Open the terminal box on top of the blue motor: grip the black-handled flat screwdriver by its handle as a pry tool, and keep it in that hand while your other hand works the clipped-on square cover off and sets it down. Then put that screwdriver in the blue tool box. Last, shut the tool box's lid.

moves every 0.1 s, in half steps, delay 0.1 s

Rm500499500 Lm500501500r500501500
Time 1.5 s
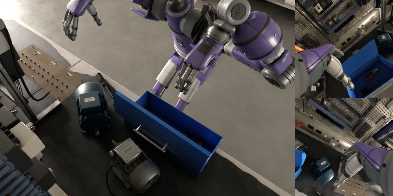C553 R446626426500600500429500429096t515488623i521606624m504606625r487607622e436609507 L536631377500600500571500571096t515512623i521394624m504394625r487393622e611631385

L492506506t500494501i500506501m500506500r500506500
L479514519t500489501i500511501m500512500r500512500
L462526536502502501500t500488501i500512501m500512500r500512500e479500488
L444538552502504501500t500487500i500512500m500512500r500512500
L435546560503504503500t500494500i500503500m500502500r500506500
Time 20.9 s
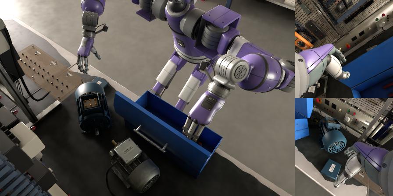C553 R432709467517598491453500412096t515489623i521604625m504605625r488605622e441648566 L539659344492599490561513579038t515480624i522427625m504427626r487426622e623644391

L494512479497500500500
hold
hold
hold
hold
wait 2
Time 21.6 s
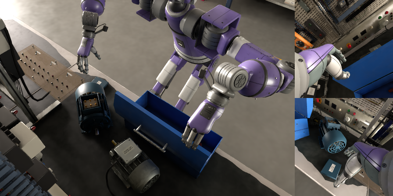C553 R432709467517598491453500412096t515489623i521604625m504605625r488605622e441648566 L538661340492599489560514578038t515480624i522427625m504427626r487426622e622644390

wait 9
Le498500499
Le498500499
Le498500499
L497500500e498500499
Le498500499
L500506500t500502500i499498500m500498500r500498500e503500503
L502520501e509500508
L503534505i500498500e513500513
Re498498499 L515534523500502500500e479628493
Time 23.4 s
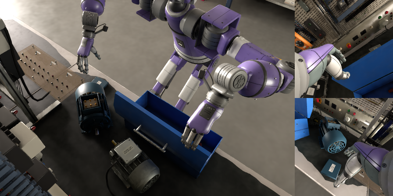C553 R432709467517598491453500412096t515489623i521604625m504605625r488605622e441648566 L538662340492599489560514578040t515481624i521426625m504425626r487425622e622644391

Re498500499 L532530542e460688495
L549532566503504505500
L557550588509506508500
L562570598514514514500
L553580583514520517500
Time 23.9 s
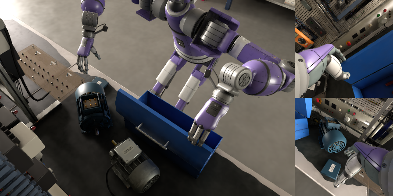C553 R432709467517598491453500412096t515489623i521604625m504605625r488605622e441648566 L546667348490599487560516578044t515481624i521423625m504423625r487424622e630653399

L543554554503516518500
L533536538492512522500
L527530530485510524500
L525528526481508523500
L522530523479506522500
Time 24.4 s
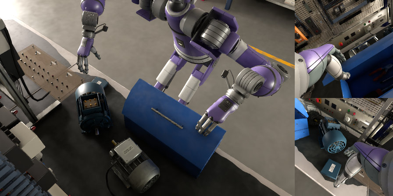C553 R432709467517598491453500412096t515489623i521604625m504605625r488605622e441648566 L555681363470595489566529569043t515482624i521424625m504425625r487424622e638679424

L521530522481506523500
L519532521482508522500
L519534521481508520500
L519536518479508522500
L518534515481508520500t500498500
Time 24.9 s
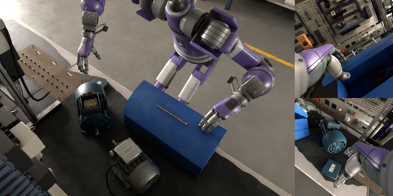C553 R432709466517598491453500412096t515489623i521604625m504605625r488605622e441648566 L560689368451583475562554557043t515483624i521424625m504425625r487424622e638689450

L512530510480506517500
L509526508483504514500
L508524506485504511500t499498500
L505522507485504511500
L505520507487504510500
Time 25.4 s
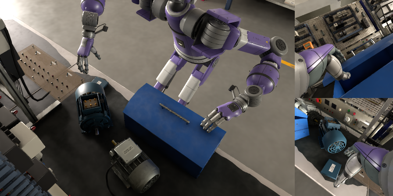C553 R432709467517598491453500412096t515489623i521604625m504605625r488605622e441648566 L563697371438570466555570545043t516482624i521425625m504425625r487424622e645672459

L505518507488502508500e502502501
L506516508491500508500t498497500e498504499
Re503504500 L508516512491500508500e497498497
Re502510504 L512514517e501498498
L516510521e506490502
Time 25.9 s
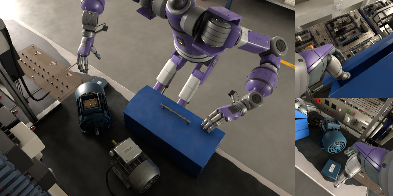C553 R432709466517598491453500412096t515489623i521604625m504605625r488605622e441646566 L564701373432564463553577537043t515482625i521425625m504424626r487424622e645672459

R500496500 L520506527e507480501
L523512532e507476504
L528522536e507478504
L529532540t499496499e507480504
L531542541m499502499e505484504
L531552541e505488504
L531554541t499496499e505488504
L532554542t499495499m500502500e505488504
L539542547e508476506
L543526554496492505500e512458510
L545496558503492500500e520428514
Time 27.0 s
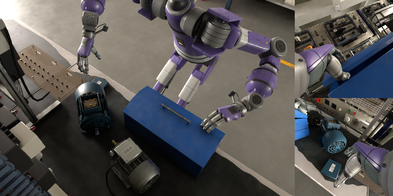C553 R432709467517598491453500412096t515489623i521604625m504605625r488605622e441647566 L564702373432564463553577536043t515482624i521425625m503424625r487424622e645672459

L548464561511492493500m501502500e527392517
L542428556517492488500e530362517
Re502506501 L531400547523490485500t500497500m500499500e527340514
Re502514504 L513420529516490490500t501501500e513382503
Re502524504 L502458510507490498500t501503501e503448497
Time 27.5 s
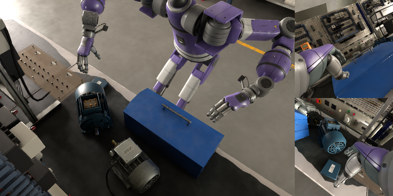C553 R432710467517598491453500412096t515489623i521604625m504605625r488605622e441646566 L569688380441577475562563547038t514478624i521425625m504425625r487424622e650646462

Re502518504 L505474507e500472497
Re502514504 L506490508497494503500e498494499
Lt500501500e500500500
Re500508503 Le500494503
Re500512503 Le500498500
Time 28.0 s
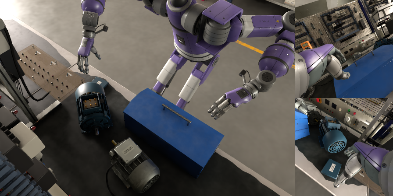C553 R432709467517598491453500412096t515489623i521604625m504605625r488605622e442647566 L570684380442578475561562549042t515481624i521425625m504425625r487424622e650642462

Re501522506 Le500502497
Re501518506 Le498500499
Re501518506 Le500498500
Re501518506 Le500498500
R500500500 L500500500500500500500
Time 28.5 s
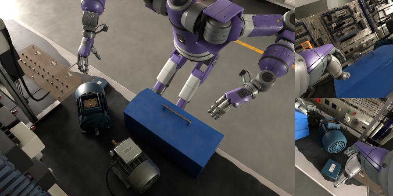C553 R432710467517598491453500412096t515489623i521604625m504605625r488605622e441646566 L570685380442578475561562549042t515482624i521425625m504425625r487424622e650642462

hold
hold
hold
hold
hold
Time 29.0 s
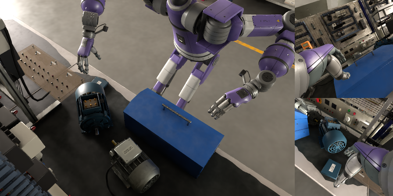C553 R432710467517598491453500412096t515489623i521604625m504605625r488605622e441646566 L570685380442578475561562549042t515482624i521425625m504425625r487424622e650642462

done
